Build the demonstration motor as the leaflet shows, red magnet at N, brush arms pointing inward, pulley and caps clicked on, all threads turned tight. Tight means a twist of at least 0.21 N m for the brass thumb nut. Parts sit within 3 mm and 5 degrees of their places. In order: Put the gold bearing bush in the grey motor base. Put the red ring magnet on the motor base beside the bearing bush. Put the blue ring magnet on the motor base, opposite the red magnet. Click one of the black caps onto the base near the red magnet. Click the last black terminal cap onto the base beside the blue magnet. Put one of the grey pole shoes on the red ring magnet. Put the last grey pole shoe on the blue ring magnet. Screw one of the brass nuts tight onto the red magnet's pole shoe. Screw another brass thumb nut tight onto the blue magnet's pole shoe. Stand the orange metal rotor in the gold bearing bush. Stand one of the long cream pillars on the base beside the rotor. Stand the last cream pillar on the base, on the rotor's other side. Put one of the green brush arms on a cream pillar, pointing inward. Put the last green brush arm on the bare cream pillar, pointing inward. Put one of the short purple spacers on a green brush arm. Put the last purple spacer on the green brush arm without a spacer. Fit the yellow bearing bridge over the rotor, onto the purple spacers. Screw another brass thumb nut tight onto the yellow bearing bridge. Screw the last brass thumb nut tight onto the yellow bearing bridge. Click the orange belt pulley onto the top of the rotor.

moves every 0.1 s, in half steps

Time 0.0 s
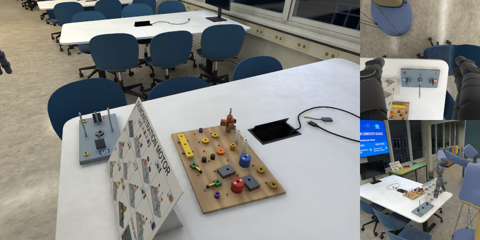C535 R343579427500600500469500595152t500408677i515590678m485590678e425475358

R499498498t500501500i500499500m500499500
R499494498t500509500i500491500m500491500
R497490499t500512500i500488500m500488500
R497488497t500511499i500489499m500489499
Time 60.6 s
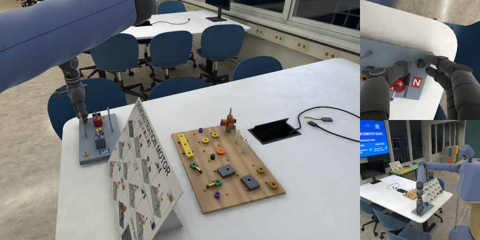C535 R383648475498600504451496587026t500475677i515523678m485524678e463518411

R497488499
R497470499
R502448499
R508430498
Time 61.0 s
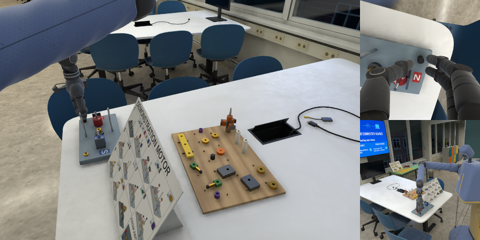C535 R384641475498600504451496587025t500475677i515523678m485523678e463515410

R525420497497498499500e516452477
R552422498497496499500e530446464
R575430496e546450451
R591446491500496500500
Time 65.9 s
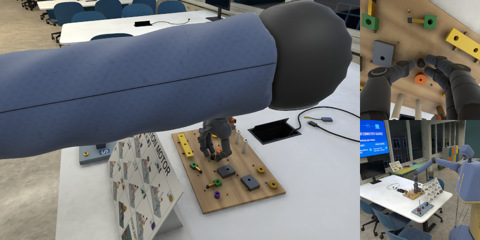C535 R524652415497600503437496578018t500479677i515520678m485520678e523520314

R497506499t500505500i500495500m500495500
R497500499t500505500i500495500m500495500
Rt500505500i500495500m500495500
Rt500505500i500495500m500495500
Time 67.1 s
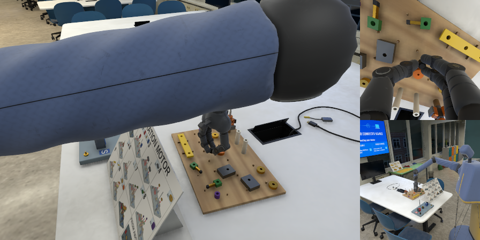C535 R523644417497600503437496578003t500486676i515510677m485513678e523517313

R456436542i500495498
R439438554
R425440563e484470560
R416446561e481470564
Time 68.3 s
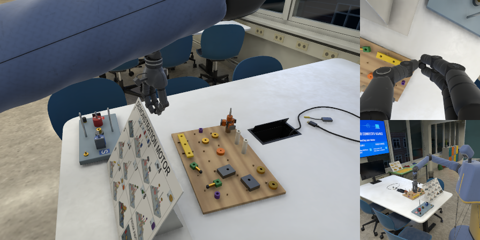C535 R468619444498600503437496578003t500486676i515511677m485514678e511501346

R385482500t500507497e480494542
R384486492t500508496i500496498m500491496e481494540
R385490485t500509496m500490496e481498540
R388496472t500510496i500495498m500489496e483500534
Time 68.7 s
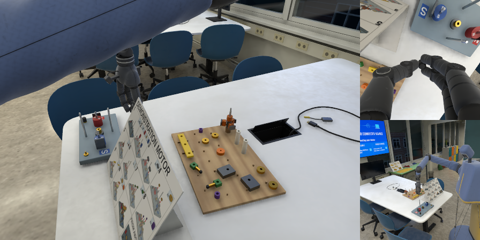C535 R444617442498600503437497578003t500487676i515511677m485513678e506499355

R387502466e483502534
R392506457e485504533
R394514452e484508536
R402522446e484514536
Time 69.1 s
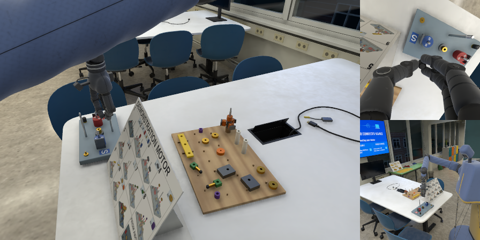C535 R422619433498600503437496578003t500487676i515510677m485513678e502499363

R409534441e487520534
R417546439
R428558443
R446564454
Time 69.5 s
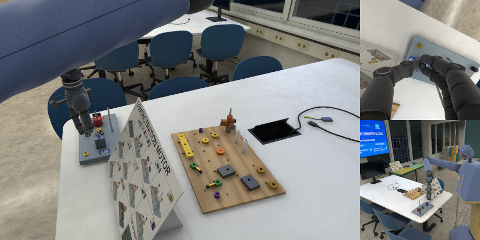C535 R406629421498600503437496578003t500487676i515510677m485513678e497504373

R466564469
R481556482e502542514
R490540492
R496520495
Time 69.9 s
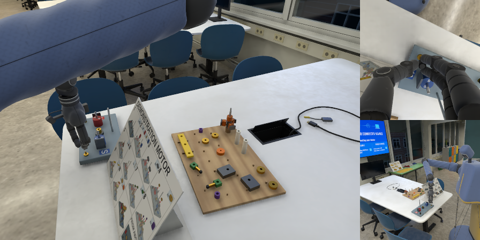C535 R403640418498600503437497578003t500487676i515510677m485513678e496512378

hold
hold
hold
R497508499504500500500
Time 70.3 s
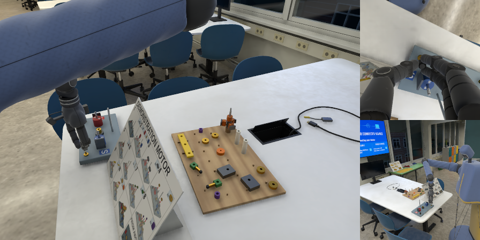C535 R403641418498600503437496578003t500487676i515510677m485513678e496513378

R497516499
R498518496504500500500
R497514497504498498500
R497510497
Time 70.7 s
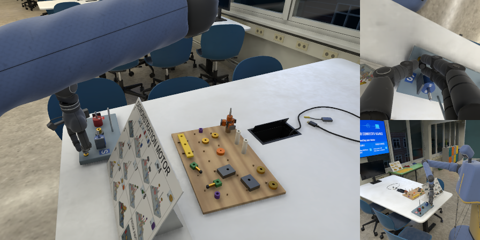C535 R403645417498600506437494577003t500487676i515511677m485513678e497517378

R497506499502500499500
R500506500
R499506498
hold
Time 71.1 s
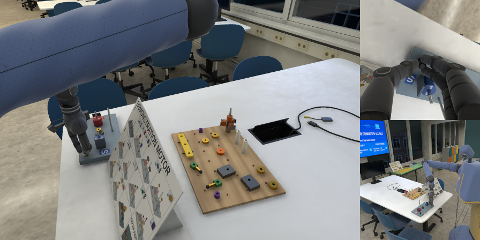C535 R403646417498600506437494577003t500487676i515511677m485513678e497518378

hold
Ri500496499m500488495
hold
hold
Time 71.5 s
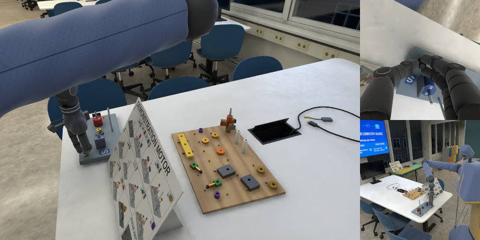C535 R403646417498600507437494577003t500487676i515511678m485513678e497518378

hold
R497500499
hold
hold
hold
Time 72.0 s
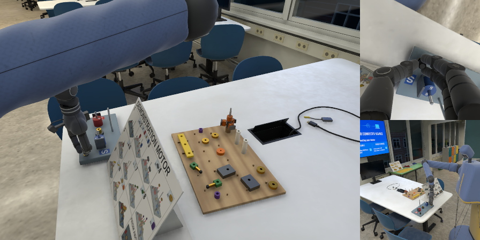C535 R403647417498600507437494577003t500487676i515511678m485513678e497519378

R497502499498500501500t500515493i500491496m500484493
R499508498497500503500t500520490i500487494m500480491
R499512498
R497512499t500520490i500487495m500479491
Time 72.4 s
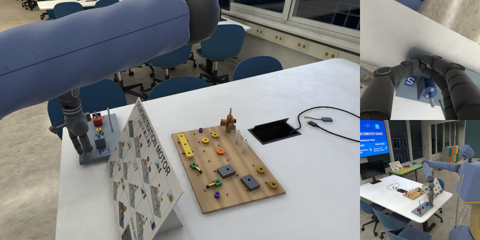C535 R403648417496600505437493577001t500488676i515510677m485513678e498521377

R497510499m500479490
R497512499
hold
hold
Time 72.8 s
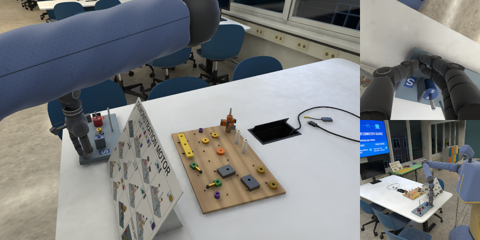C535 R403649417496600506437493577000t500488675i515509677m485513677e498522377

R496504500
R496498500t500520490i500486493m500482493
R495494498
R497490497e499490498
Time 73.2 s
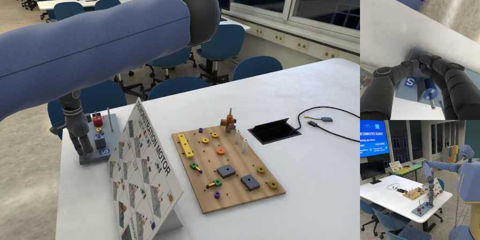C535 R403649417496600505437493578000t500488675i515508677m485513678e498521377

hold
R496492500
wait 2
Rt500510496i500493497m500490496
Rt500499500i500499500m500499500
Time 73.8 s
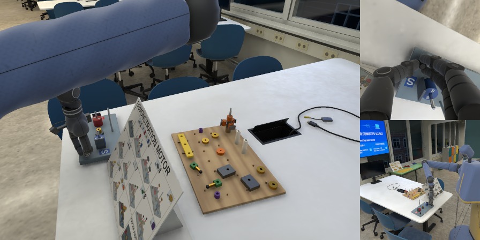C535 R403649417496600505437494578001t500488675i515509677m485514678e498520378

Rt500499500i500501500m500501500
Rt500498500i500502500m500503500
Rt500497499i500503499m500504499
Rt500492500i500510500m500508500
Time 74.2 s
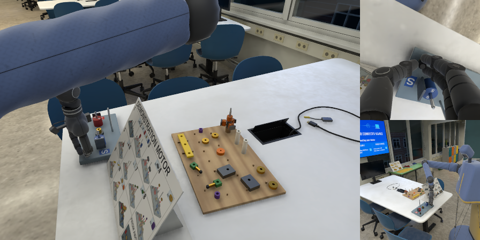C535 R403648417496600505437494578007t500485676i515511677m485517679e498520378

Rt500491500i500513500m500508499
Ri500512501
Rt500497501i500505501m500502500
Rm500499500
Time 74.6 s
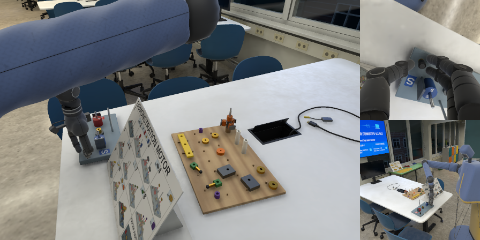C535 R403648417496600505437493577025t500476676i515524678m485524678e498520378

R497488499i500499500
R497468499
R497444499
R497424499
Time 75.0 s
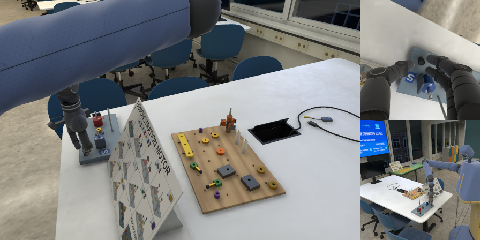C535 R403642417496600506437493577025t500476677i515523678m485523678e498516376

R499408498e501436473
R504396498497502499500e505420463
R510388498e507420453
R518386496498504501500e512426440
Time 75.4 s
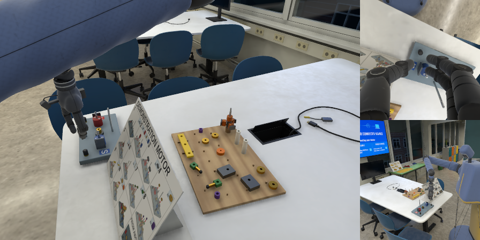C535 R404621417496600505438494578025t500476677i515523678m485523678e498500369

R531388495e514432430
R541390492497504499500
R551398492497504499500
R564404490497504499500
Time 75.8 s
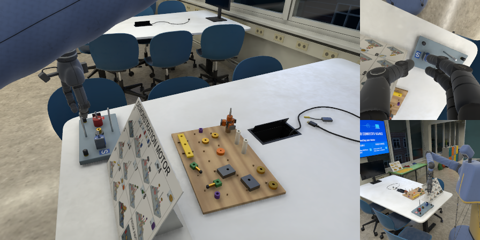C535 R413599416496600505440494580024t500476677i515523678m485523678e502486353

R577418486497504499500t500491500i500508500m500508500e530470403
R590430485499506498500t500486500i500513500m500513500e530480398
R596446484i500512500m500512500e523476397
R598460484497504499500e515474403
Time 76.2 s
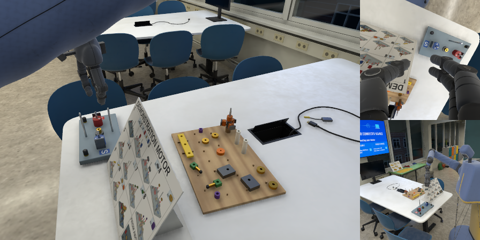C535 R431585413497600505442494582047t500464677i515534678m485534678e508481332

R603472484497504499500e508472408
R607484484498504496500e502464409
R612494481498504496500e499470417
R612504481499504498500e510498425
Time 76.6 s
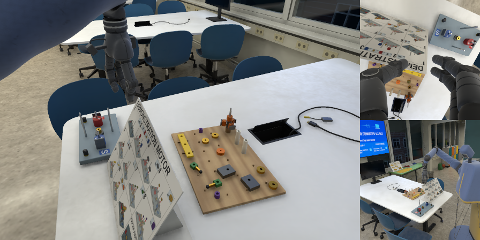C535 R454581409497600504445495583052t500462677i515536678m485536678e508474313

R610514480499504498500e520526438
R612524480498506496500e523538445
R608530481e522540452
R604536483500504496500e521542460
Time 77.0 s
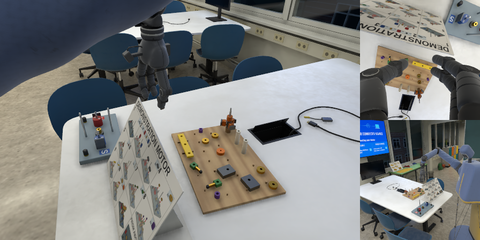C535 R477586405496600503447495585052t500462677i515536678m485536678e513480301

R603542484500504496500e521544464
R598548484498506496500e519544474
R596554484e518544476
R594560483499504498500e517546479
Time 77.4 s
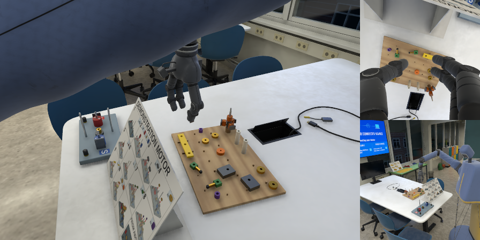C535 R499596402497600503450496586052t500462677i515536678m485536678e516488295

R589566483501504497500e519556480
R586572485500504496500
R582578487500504496500
R572582489501504497500
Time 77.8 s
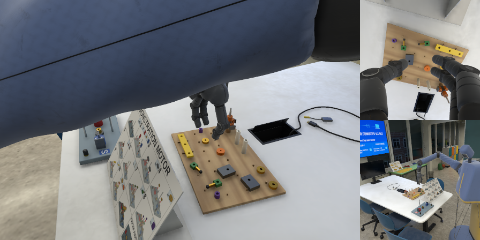C535 R518611399497600502452496588052t500462677i515536678m485536678e520498292

R565588488499504498500e512544508
R559594489499504498500e511542510
R545592493500504496500e512550512
R530588493500504496500e516570506
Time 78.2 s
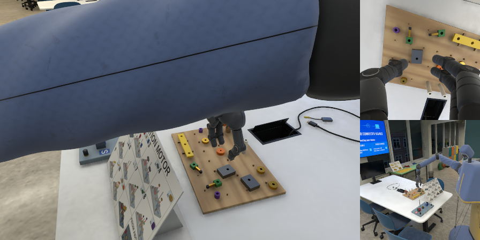C535 R530631396497600501455498589052t500462677i515536678m485536678e522507294

R516572497501504497500e515574500
R506556499e511560499
R500536500
hold
